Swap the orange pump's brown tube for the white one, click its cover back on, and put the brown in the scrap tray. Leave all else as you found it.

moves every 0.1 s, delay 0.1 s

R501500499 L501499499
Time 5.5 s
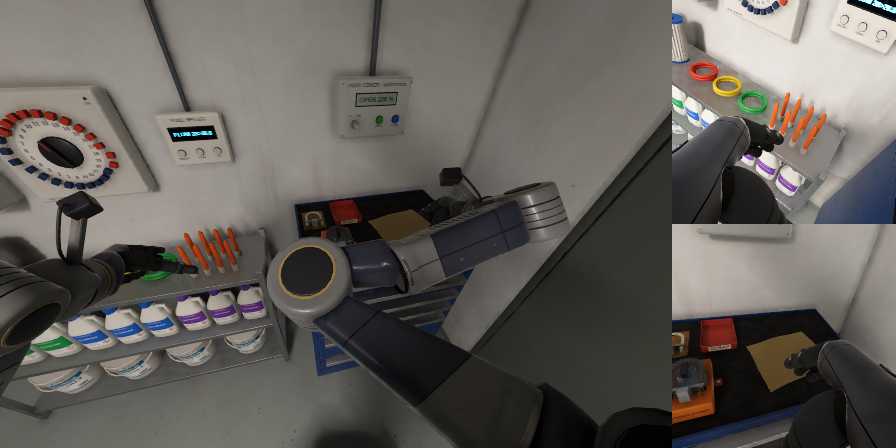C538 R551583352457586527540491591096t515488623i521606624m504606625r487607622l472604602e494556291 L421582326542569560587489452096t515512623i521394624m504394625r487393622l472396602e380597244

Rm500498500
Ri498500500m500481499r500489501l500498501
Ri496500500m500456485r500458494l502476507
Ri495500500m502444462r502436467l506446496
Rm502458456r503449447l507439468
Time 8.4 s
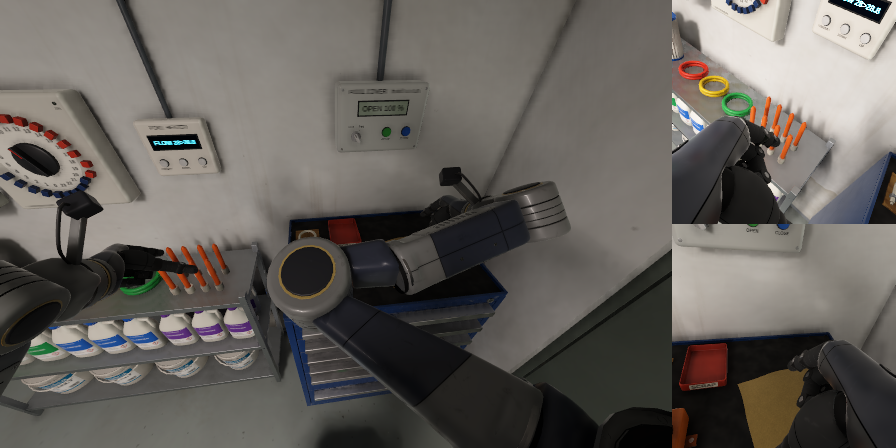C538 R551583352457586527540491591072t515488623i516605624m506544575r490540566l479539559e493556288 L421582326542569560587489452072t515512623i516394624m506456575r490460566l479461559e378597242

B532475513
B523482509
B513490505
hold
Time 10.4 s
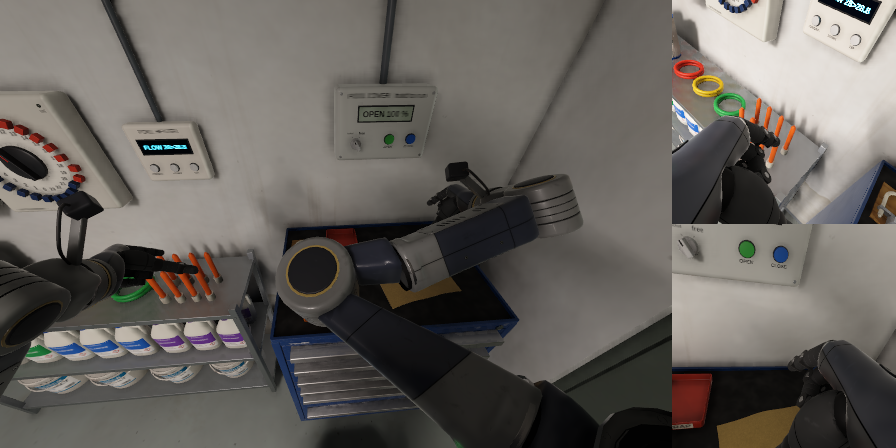C538 R556576355463586535537479591072t515488623i516605624m506544575r490540566l479539559e496558294 L421582326542569560587489452072t515512623i516394624m506456575r490460566l479461559e380597244

R516464508514496485500e513515515
R514461507515495483500e518518516
R512458506516493480500e519519517
R508457504517491476500e522521517
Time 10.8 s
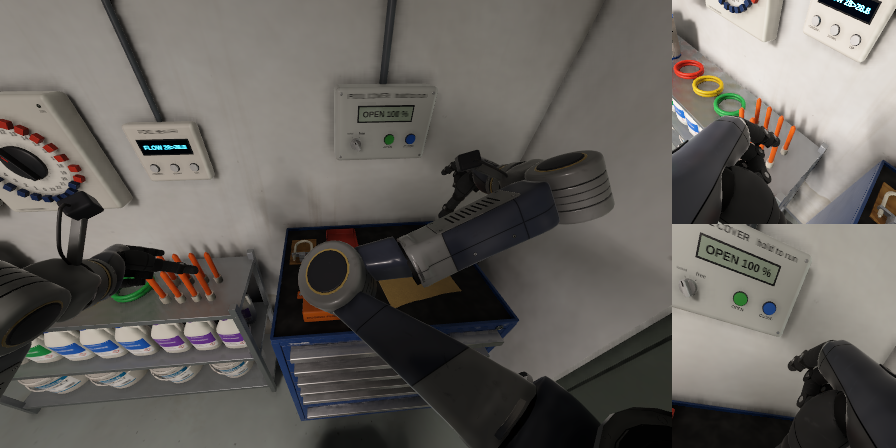C538 R563557359484583554519449584072t515488623i516605624m506544575r490540566l479539559e504566302 L421582326542569560587489452072t515512623i516394624m506456575r490460566l479461559e380597244

R502457502516490473500e526523517
R495459502515489470500e529525516
R488465501514487467500e531525514
R481472501512485464500e533525512
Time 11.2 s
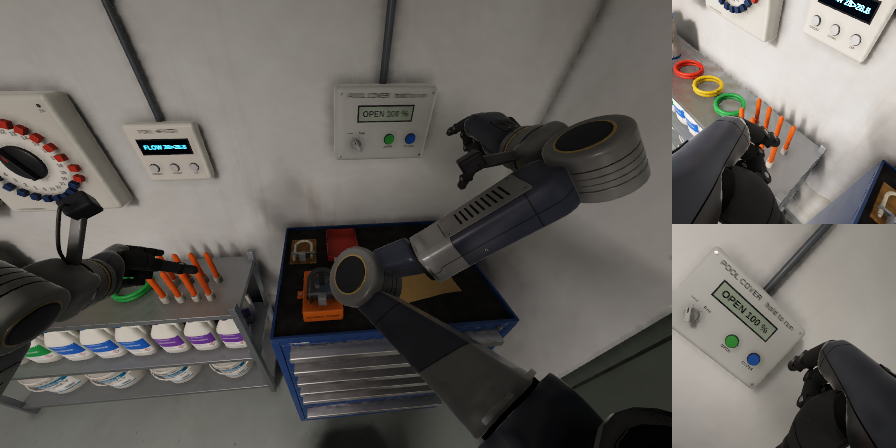C538 R562541361506573568484433573072t515488623i516605624m506544575r490540566l479539559e513574307 L421582326542569560587489452072t515512623i516394624m506456575r490460566l479461559e380597244

R474482501509483462500e538527511
R469494502506481460500e540527508
R465506502503479461500e540526505
R463513503502479464500e540524502
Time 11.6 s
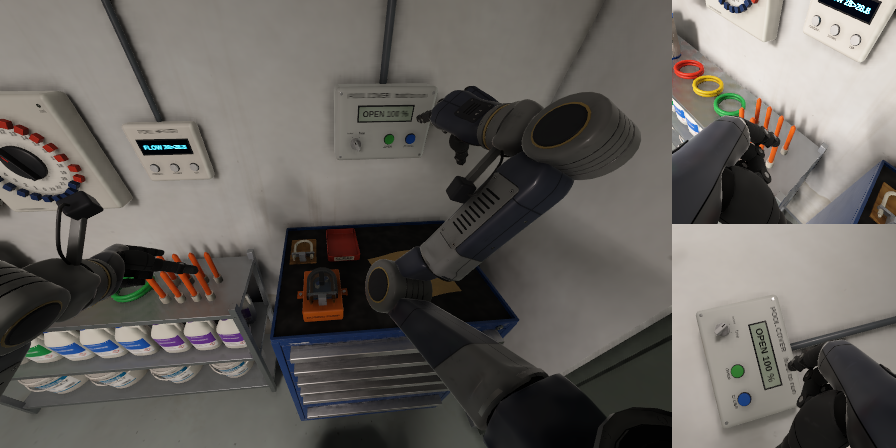C538 R551535363525555580431452555072t515488623i516605624m506544575r490540566l479539559e529585312 L421582326542569560587489452072t515512623i516394624m506456575r490460566l479461559e380597244

R461514503502480470500e540520501
R459511504502481478500e538514500
R456510504502482486500e537509499
R455512502500482492500e535505499
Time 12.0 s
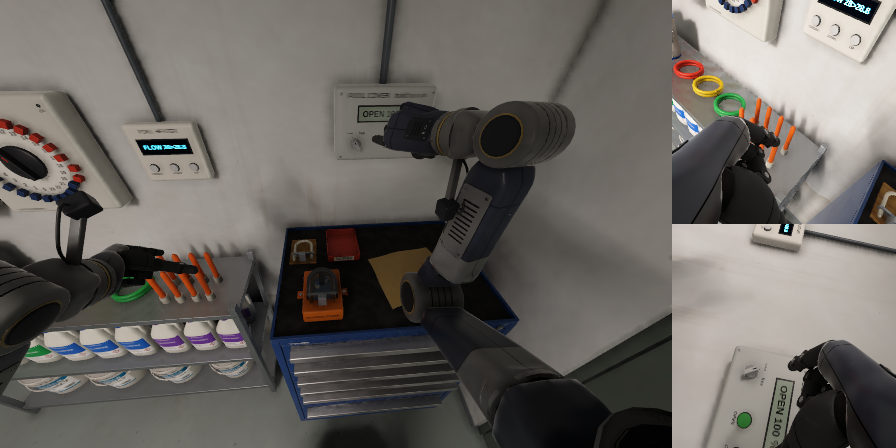C538 R533540365522543588406485530072t515488623i516605624m506544575r490540566l479539559e546593312 L421582326542569560587489452072t515512623i516394624m506456575r490460566l479461559e380597244

R456520500497483496500e534505497
R459528499494485497500e533505495
R464535497491486498500e532504494
R469541495488487500500e531503493
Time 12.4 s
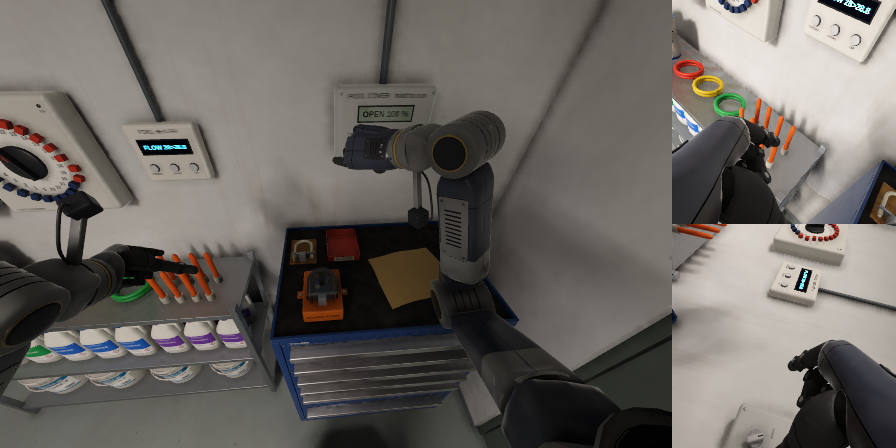C538 R513551366505547588401495509072t515488623i516606624m506544575r490540566l479539559e560595311 L421582326542569560587489452072t515512623i516394624m506456575r490460566l479461559e380597244

R474544493485488501500e529503492
R479545491484490502500e526502492
R484545490484493502500e524502491
R488543489483495503500e522501491
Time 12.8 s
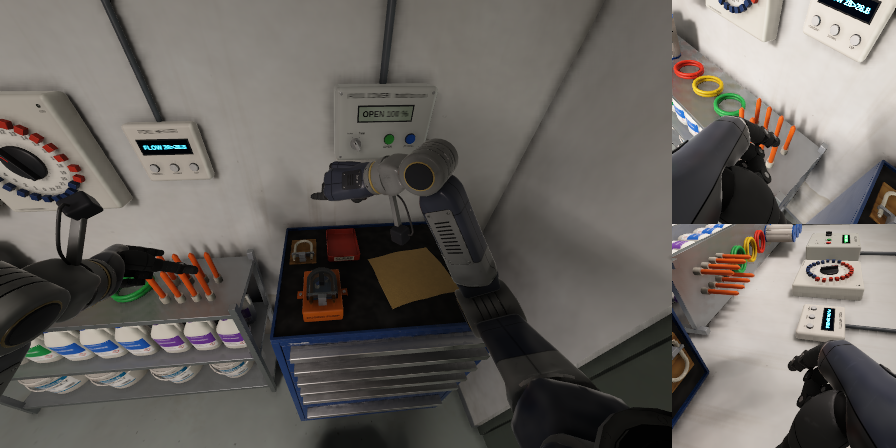C538 R502571363492565575400494494072t515488623i516606624m506544575r490540566l479539559e573596308 L421582326542569560587489452072t515512623i516394624m506456575r490460566l479461559e380597243

R492540488483496503500e519500492
R495537488484497503500e517501492
R497532489486499503500e515500493
R499527490488500503500e513500493
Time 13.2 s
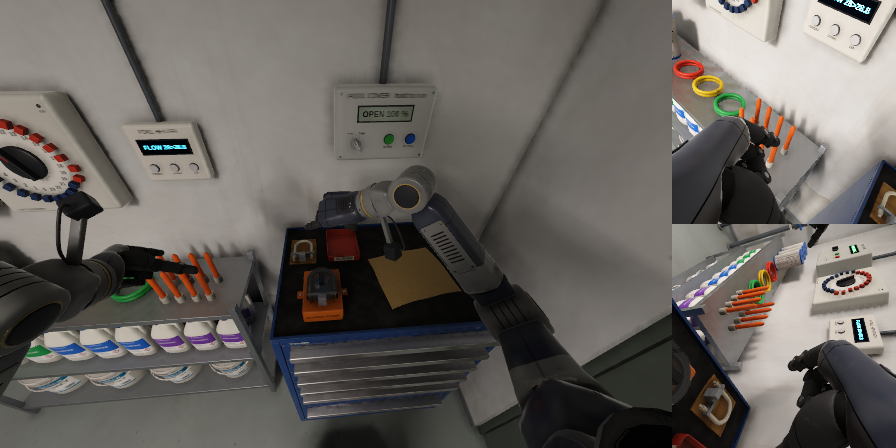C538 R498589358486581557401489491072t515488623i516606624m506544575r490540566l479539559e582597304 L421582326542569560587489452072t515512623i516394624m506456575r490460566l479461559e380597243

R500522491489500502500e511501494
R500517493491500502500e507500496
R501512495494500501500e505500497
R501508496496500501500e503500498
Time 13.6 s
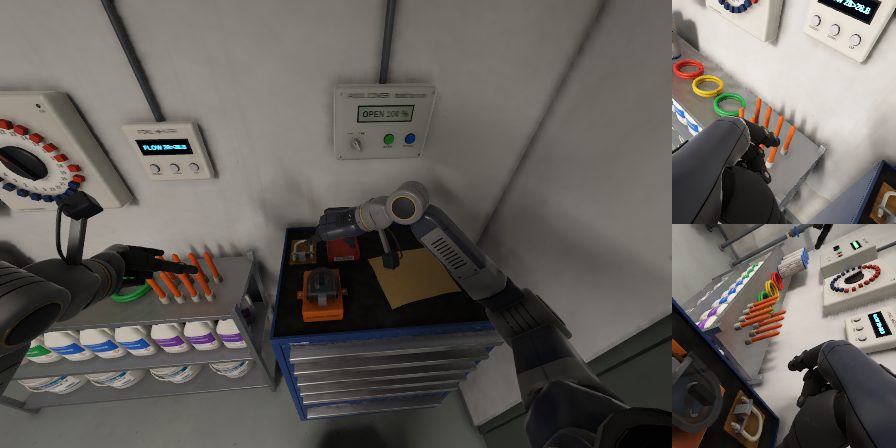C538 R497599354483589543401485494072t515488623i516606624m506544575r490540566l479539559e587597301 L421582326542569560587489452072t515512623i516394624m506456575r490460566l479461559e380597244

hold
hold
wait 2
R501499498
hold
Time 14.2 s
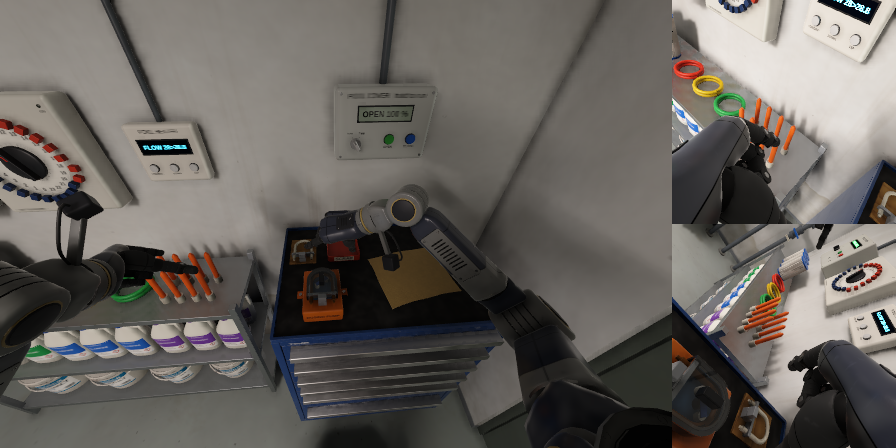C538 R497600354483589542402484494072t515488623i516606624m506544575r490540566l479539559e587597301 L421582326542569560587489452072t515512623i516394624m506456575r490460566l479461559e380597243

R502499498
hold
hold
R500500499t500501500i500499500 L501500500500502501500t500499500i500501500
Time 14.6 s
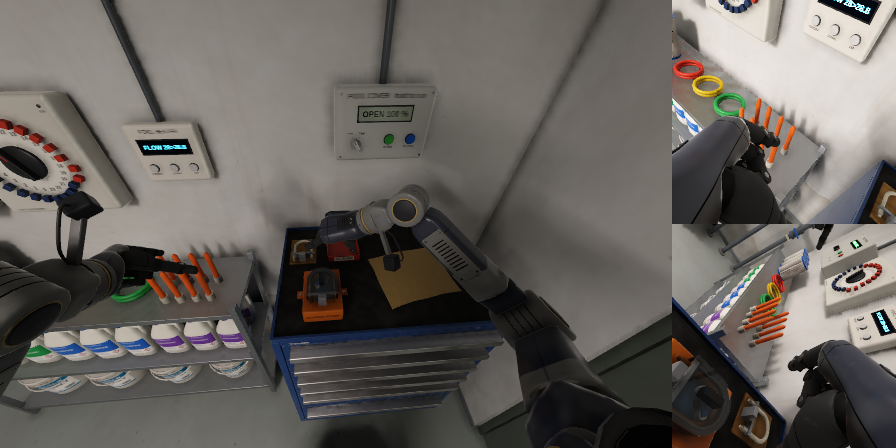C538 R498600353483589542402484494072t515488623i516606624m506544575r490540566l479539559e587597301 L421582326542569560587489452072t515512623i516394624m506456575r490460566l479461559e380597244

R497502498500500498500t500509501i500491501 L502503505502510508500t500491502i500509502
R495504498500500496500t500511501i500488501 L503506511504519514500t500489501i500512501
R494505498500500496500t500515501i500484501 L502508514505523517500t500485501i500515501
R493506498500500496500t500513500i500486500 L503508514506524518500t500488500i500512500e505510484
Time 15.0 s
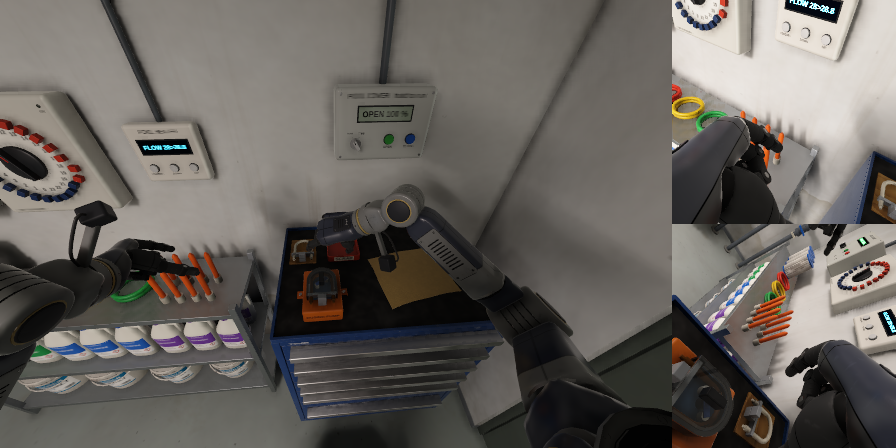C538 R496601353486590542401487494057t515497624i516595625m506544575r490540566l479539559e586596302 L422584329543573554577503436057t515503625i516405625m506456575r490460566l479461559e381600241

R493507498500500496500t500513500i500486500 L504507513506524518500t500489500i500512500e503506486
R494506498500500496500t500513500i500487500 L503507513506524517500t500488500i500512500e503504491
R495506498500499497500t500513500i500489500 L504508514506524517500t500498500i500501500e501501495
R496506498500499497500t500510500i500495500 L504508514506524518500t500489499i500509499m500500498r500499499l500500499
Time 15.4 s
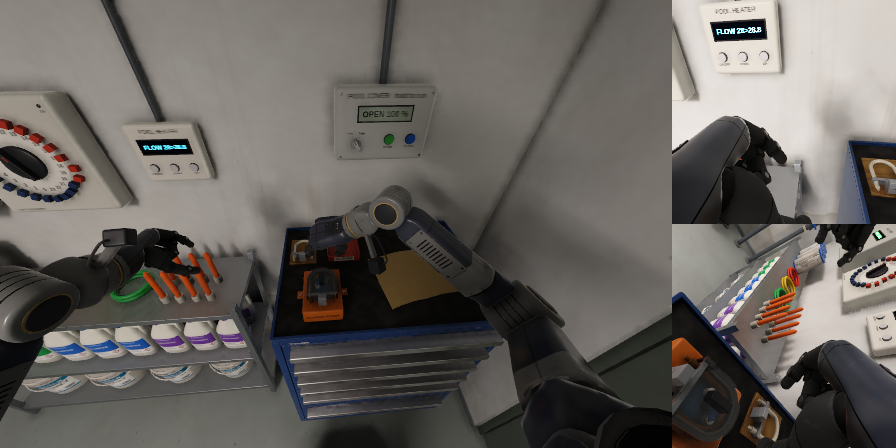C538 R493604353491591542400493494032t515513624i516577625m506544575r490540566l479539559e584594304 L423588336541580545545525414035t515488625i516420625m506456575r490460566l479461559e383602235

R496506498500500497500t500502500i500497500 L504507514506524518500t500499500i500503500m500501500r500499500l501500500
R496506498500500497500t500502500 L505507514506524518500t500497500
R497507498500500498500i500497500m500500499 L505508513505524518500t500495500i500506500m500501500
R498507498500500498500t501512498i501487498m500500497r500501498l500501498 L504508513505524518500t501481497i502519497m500500497r500500497l500499498
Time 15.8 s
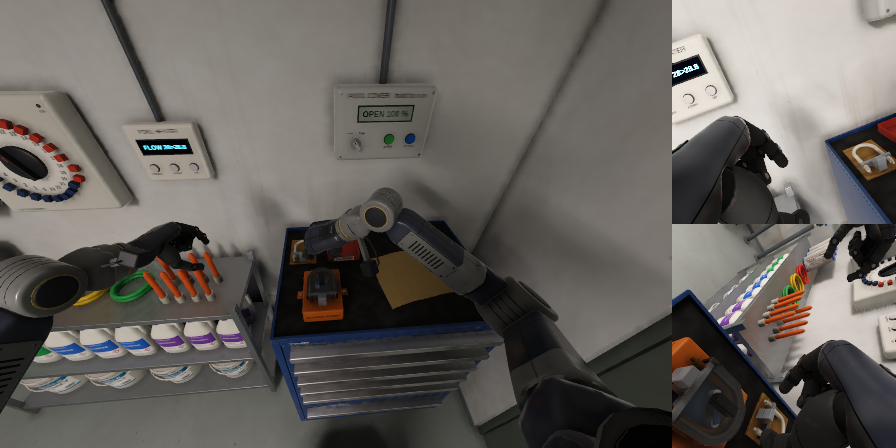C538 R491607352495591541400498493024t515519624i516573625m506544575r490540566l479539559e582593305 L424592342533586538503539408030t515485625i516424625m506457575r490459566l479461559e382600236

R499507498t500503500i500497500m500500499r500500499l500501500 L505508513506524517500t500497500i500503500m500499500r500501500l499500500
R499506499t500499500i499503500m500500501l500500501 L505508513506524517500t500504500i499493500l500500501
R500506499t499495501r500500501 L504507513506524518500i498488501r500500502
R500506498501500499500 L505507513506524518500e498488524
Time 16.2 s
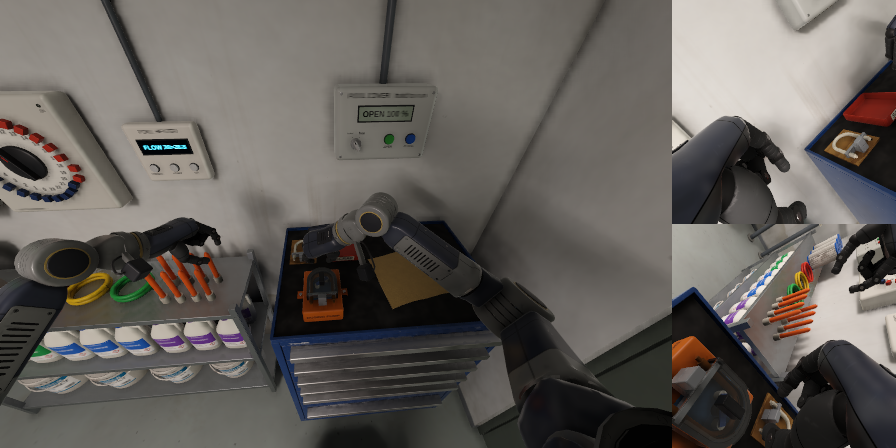C538 R490610352497591541400499493019t515523624i516570625m506544574r490540566l479539559e581594305 L425596348523591535460542418023t515480624i516427625m506456574r490460566l479461559e381597243

R501506499 L505508513506524518500
R501506499 L505509512506524518500
R501506499 L505509512505524518500
R501506498 L505508513505524518500
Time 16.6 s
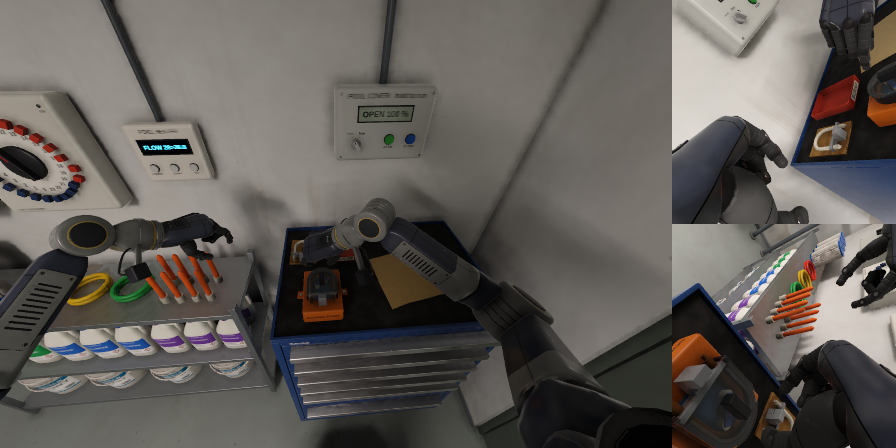C538 R490613352497591542400500493022t515521625i515573625m506544574r490540566l479539560e581596305 L427600354512592536425532443027t515483624i515424625m506456574r490460567l479461560e380593253

R501506499 L505508513506524518500
R501506499 L505508512506524518500e505484528
R501506499 L505508512506524518500e505483526
R501505498 L504508511505522517500
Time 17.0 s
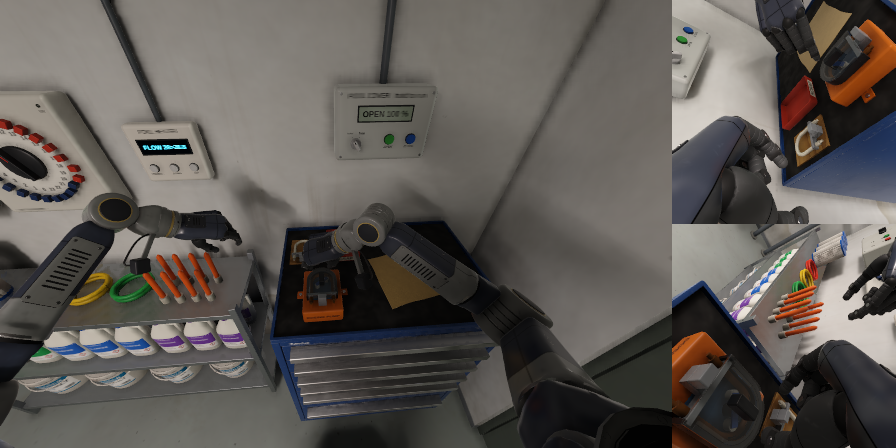C538 R490616352498591542400500493022t515521625i515573625m506544574r490540566l479539560e581597304 L428604360501591542403512477027t515483624i515424625m506456574r490460567l479461560e382587265

R501503499 L503505506503513511500
hold
hold
hold
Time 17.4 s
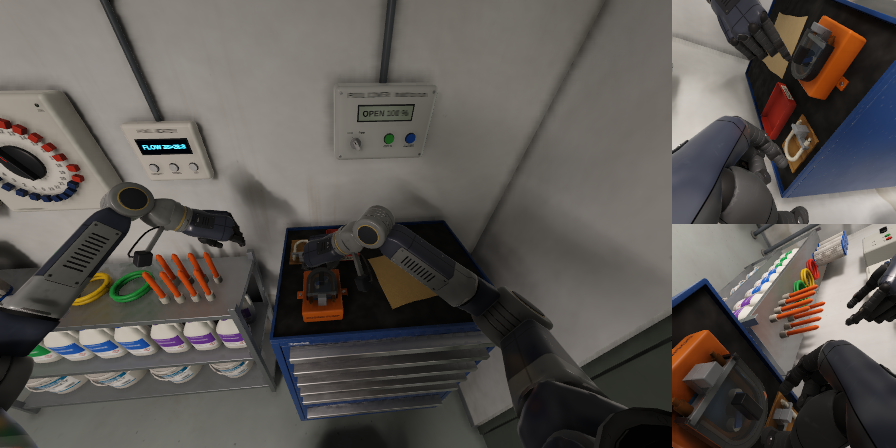C538 R490617352497591542400500493022t515521625i515573625m506544574r490540566l479539560e581598303 L428606363496589545400500493027t515483624i515424625m506456574r490460567l479461560e384583271

hold
hold
L502499499500501500500
hold
hold
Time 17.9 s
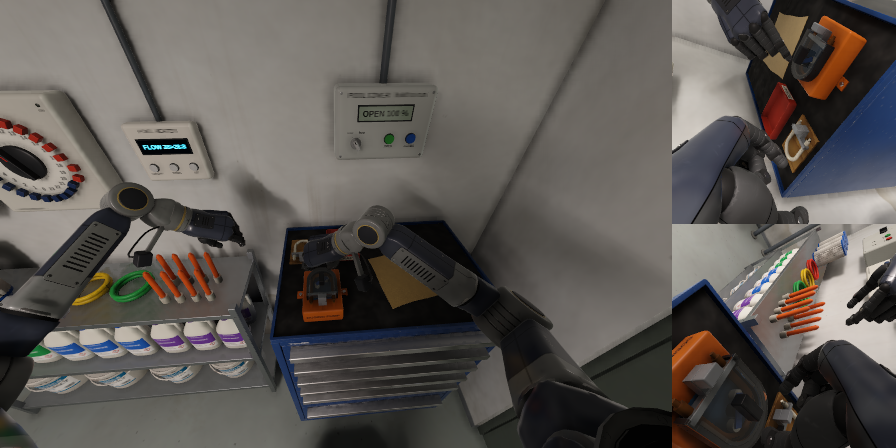C538 R490617352497591542400500493022t515521625i515573625m506544574r490540566l479539560e581598303 L429606363497589545400500493027t515483624i515424625m506456574r490460567l479461560e384583271

R501499498
hold
hold
R501507498t500506500i500496500
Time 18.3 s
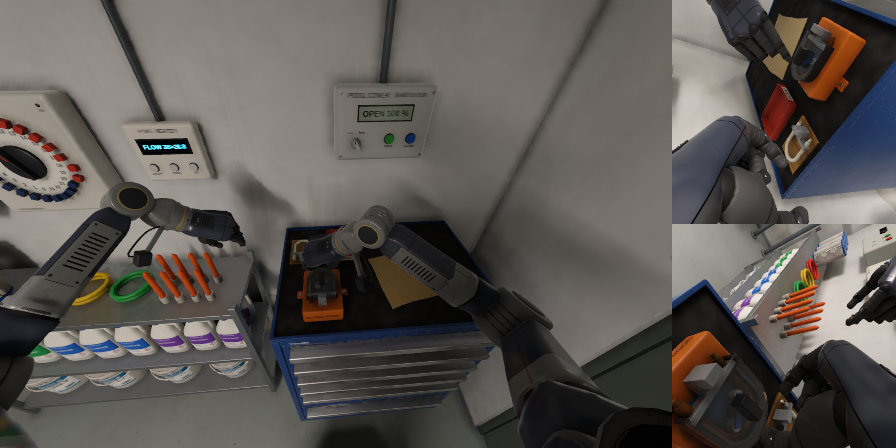C538 R490617352497591542400500493022t515521625i515573625m506544574r490540566l479539560e581598303 L429606363497589545400500494027t515483624i515424625m506456574r490460567l479461560e384583272

R502514496
R502516496t500506500e503507494
R501513498t500505500i500496500
R501511499t500505500i500496500
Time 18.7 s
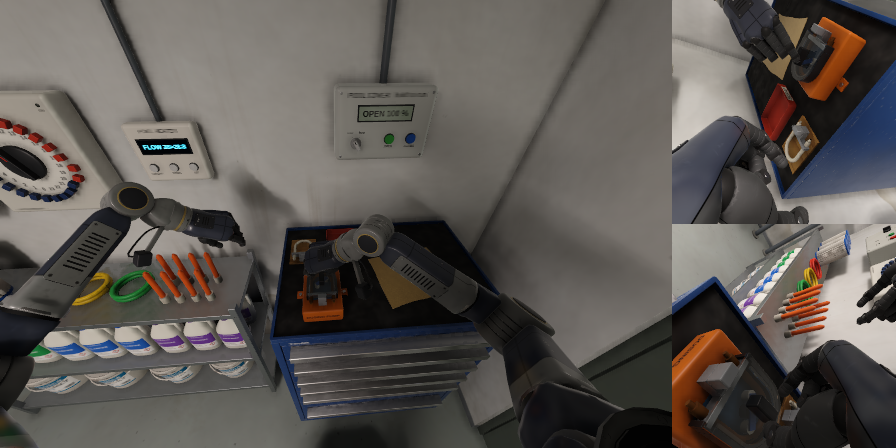C538 R491623351497591542400500493014t515527625i515569625m506544574r490540566l479539560e582601301 L429606363497589545400500494027t515483624i515424625m506456574r490460567l479461560e384583272

R501510499t500504500
R501506499t500504500i500496500
Rt500505500i500496500
Rt500505500i500496500
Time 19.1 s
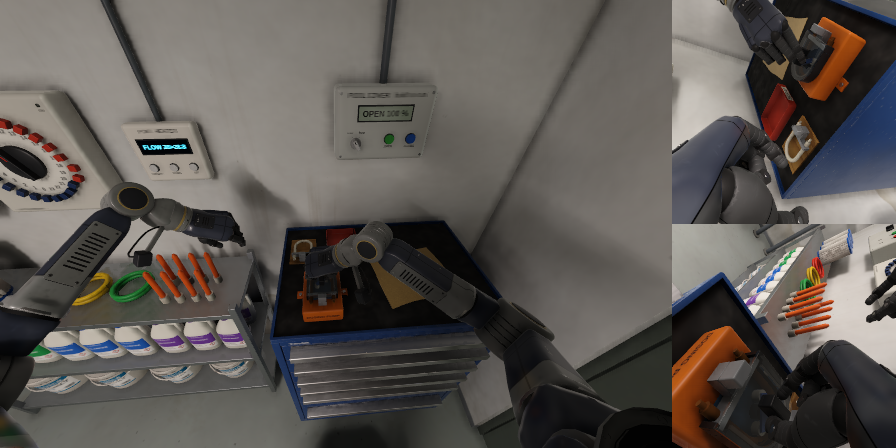C538 R491626351497591542400500493007t515532625i516565625m506544574r490540566l479539560e582603300 L429606363497589545400500494027t515483624i515424625m506456574r490460567l479461560e384583272

Rt500500499i500496500
Rt500499499i500496500
Ri500496500
Ri500495500
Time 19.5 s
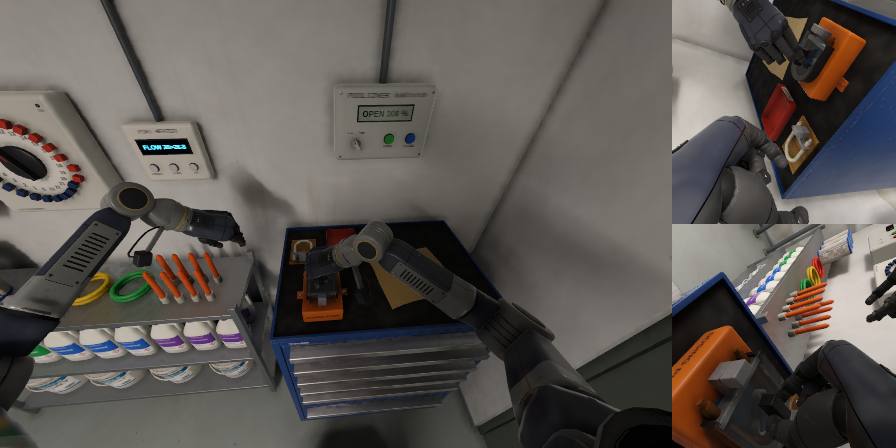C538 R491626351497591542400500493005t515532624i516560625m506544574r490540566l479539560e582603300 L429606363497589545400500494027t515483624i515424625m506456574r490460567l479461560e384583272

Ri500499500
R501498499t501513497i502489496m500500498r500500498l500500498
R501495499t502525491i504478490m500500497r500500497
R501492499t504531486i506471484l501500497
R500489498500500501500m500500497r500500497l501501497
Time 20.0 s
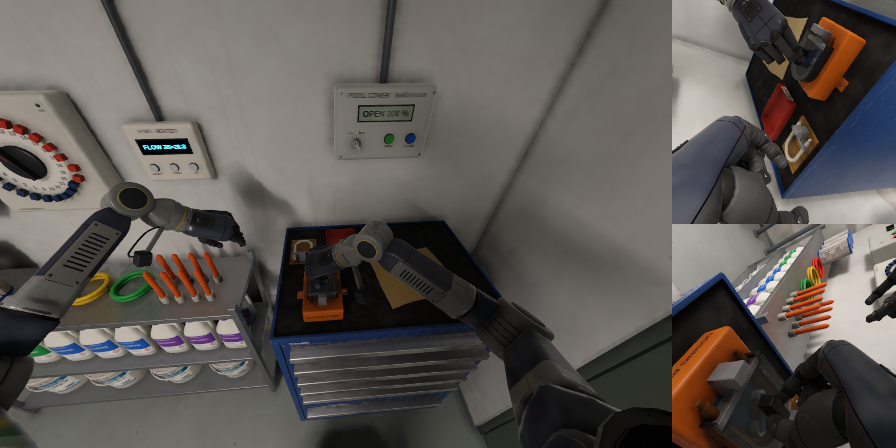C538 R491626351498591542400501493001t516534624i518558626m506544572r490540564l478539558e582602300 L429606363497589545400500494027t515483624i515424625m506456574r490460567l479461560e384583271

R500486497t502530486i503469484m500500497r500500497
Ri505470485m500500497l501501498
R501498499m500500497r500500497l500500498
Rm500500497l500500498
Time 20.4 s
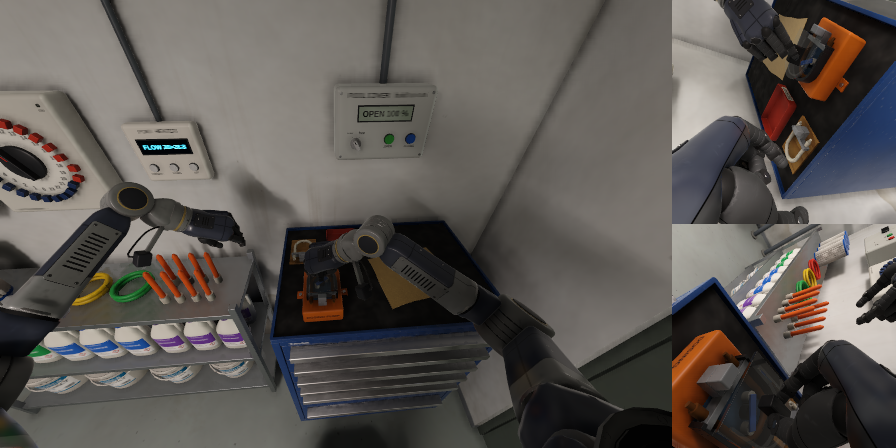C538 R490622351497591542400500493001t514535624i517557625m506544569r490540561l479540555e582601301 L429606363497589545400500494027t515483624i515424625m506456574r490460567l479461560e384583272

hold
Rt506530487i506470484m500500497r500501497l500501498
hold
R507495497t506526489i505474487m500500497l500501498
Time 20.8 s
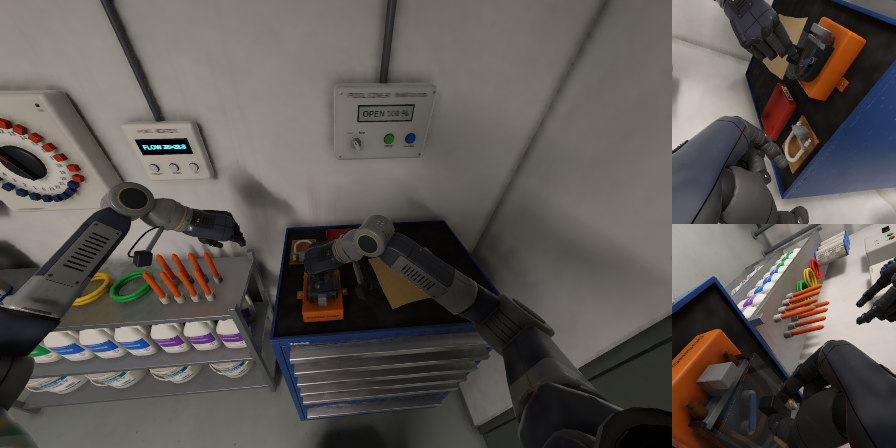C538 R490622351497591542400500493001t514535624i516557625m506544566r490540559l479540553e582601301 L429606363497589545400500494027t515483624i515424625m506456574r490460567l479461560e384583271

R517488495t505523491i504477490m500501498r500501499
R529486494t504520492i504479491m500501498l500501499
R541492492t504519493i503481492r500502499e526502482
R547498490t503517494i502482492e529505475
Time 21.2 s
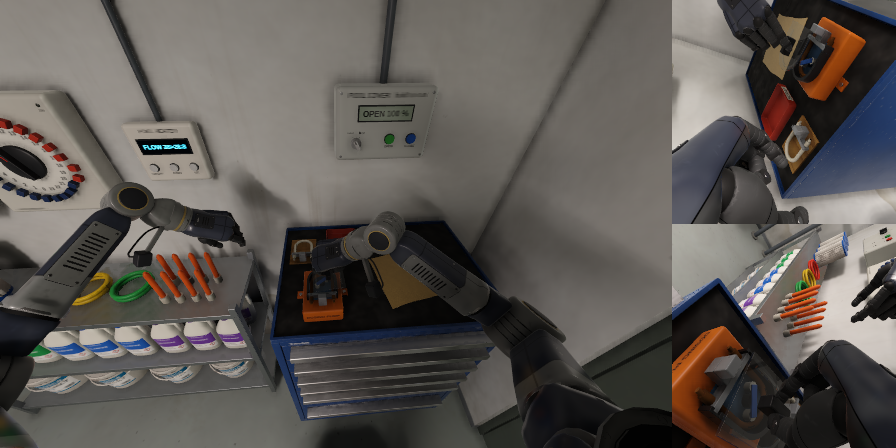C538 R497619350497591542400500493001t515535624i517558626m506545563r490542557l478542551e587601298 L429606363497589545400500494027t515483624i515424625m506456574r490460567l479461560e384583272

R549500489i503483493r499501499e527507471
R544507490t503516495
R536519492i503484494
R523529495
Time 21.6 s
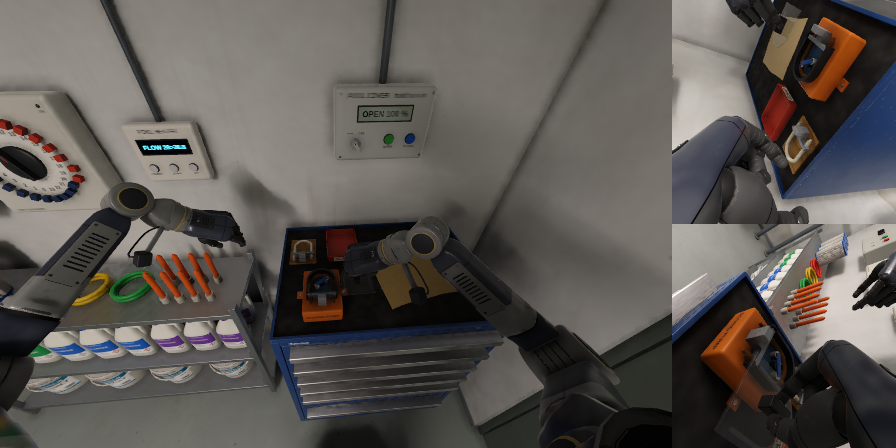C538 R517619346497591542400499493002t515534624i516557625m506545563r490543556l478542551e598605285 L429606363497589545400500494027t515483624i515424625m506456574r490460567l479461560e384583272

R510535497
R503538499
R500537499e495513486
R500529499
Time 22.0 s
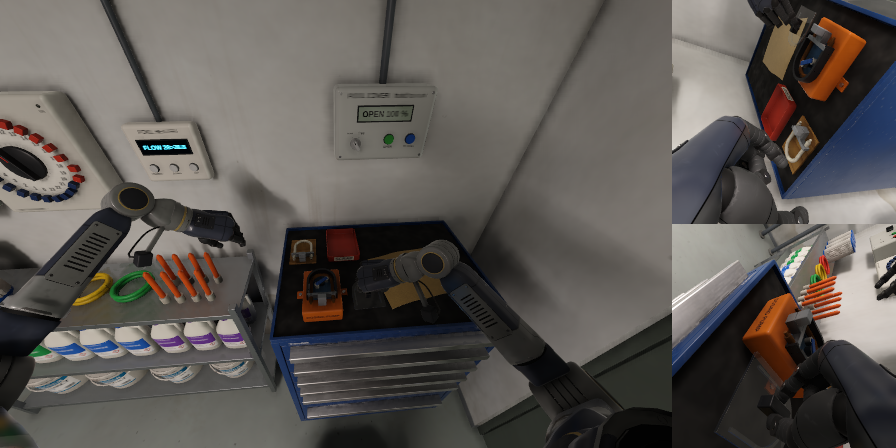C538 R523636345497591542400499493002t515534624i517558625m506545563r490543556l478542551e598615273 L429606363497589545400500494027t515483624i515424625m506456574r490460567l479461560e384583272

R501517499
R501508498
hold
Rt503515495i502485494
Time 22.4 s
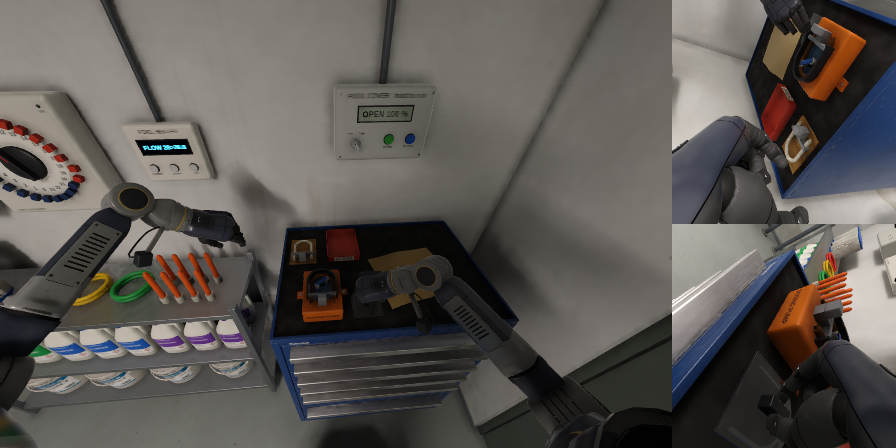C538 R523643345497591542400500493002t515534624i517558625m506545563r490543556l478542551e597617271 L429606363497589545400500494027t515483624i515424625m506456574r490460567l479461560e384583272

hold
hold
Rt502508498i501492498 L515505506
R500498499t500501500i501500500 L528511514
R501497500t500499500i500502500 L534514517
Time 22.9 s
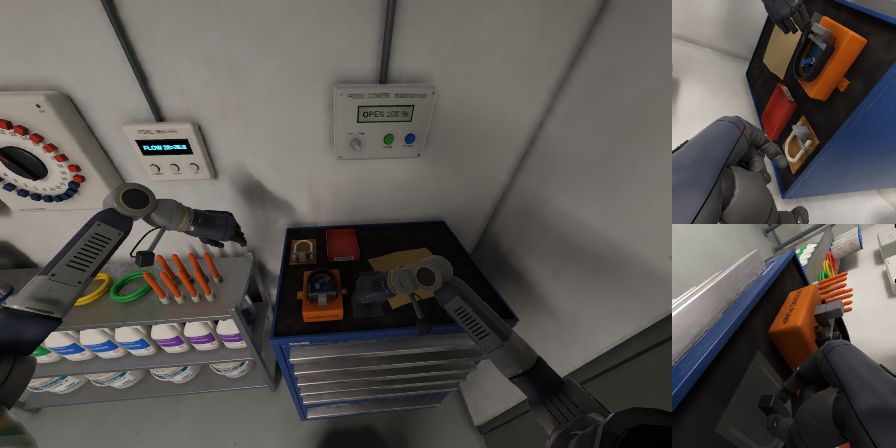C538 R523643345497591542400500493002t515534624i516558625m506545563r490543556l478542551e597617271 L431607364497589545400500494027t515483624i515424625m506456574r490460567l479461560e385584273

R501497500t500497500i500503500 L533514517e514501520
R500495499t500496500i499503500 L533513516e515501519
R500490498t500492500i499508500m500500502r500499502l500499501 L532512515501499500500e517502520
R500476499t500486500i499515500m500497504r500498506l501498505 L532513515e519502520
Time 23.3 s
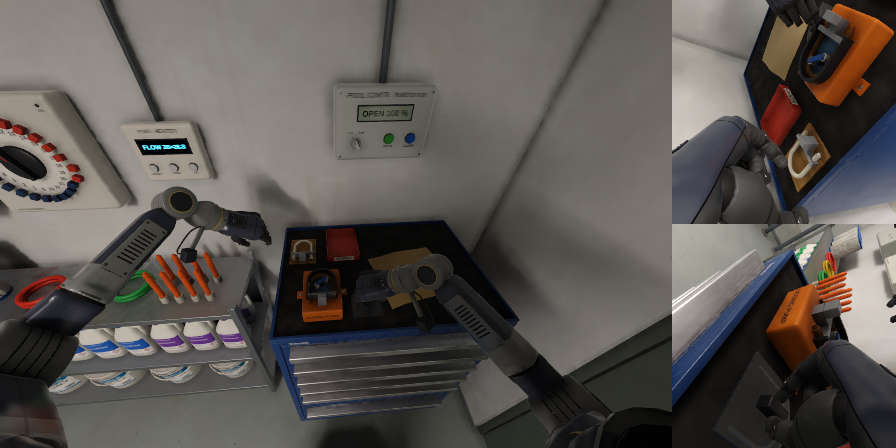C538 R523642345497591541400500493007t515531624i516561626m506545563r490543556l478542551e597616271 L445613372497589545400499494027t515483624i515424625m506456574r490460567l479461560e391584282

R499462499m500500505l500499503 L532513516e521502521
R495456498m500499507r501498504l501498505 L533513517e522502520
R489458496m500500506r500500504l501499504 L533514516e524502520
R475471492m500500506r500500504 L532514516e525502519
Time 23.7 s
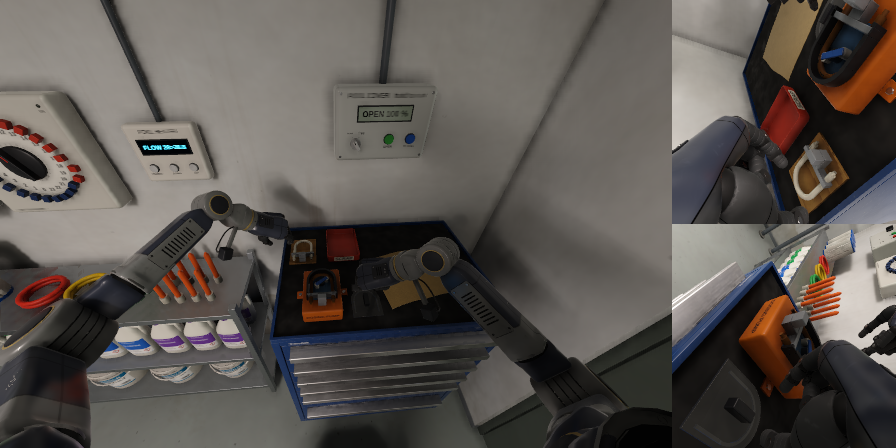C538 R522628345497591542400500493027t515518624i515575626m506544568r490540561l478540555e599610278 L459619379496589545400499493027t515483624i515424625m506456574r490460567l479461560e400585290

R463486489499500500500 L530515515e525502517
R456495487m500500502r500500502l500500502 L520520510
R455498487 L510524504
R455500487500500500500 L503517500
